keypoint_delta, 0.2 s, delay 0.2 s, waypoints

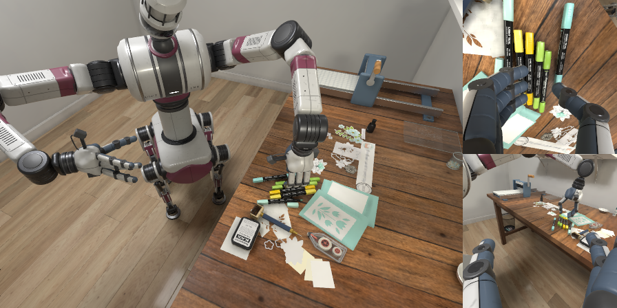R -297 507 525, 92 13 36, 38 -16 -91, 126, tips 0 -76 145, 23 102 129, 0 74 147, -23 102 129. L 178 634 533, -2 98 18, -12 -18 98, 34, tips 0 27 145, 23 -25 147, 0 -25 147, -23 -25 147. Camera 714, -2 71 71, 100 3 0

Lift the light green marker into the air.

R499504504500503499499496500t500500500i500500499r500500499 L499501503501500501502500492t500500501i500499500m500499500r500499500
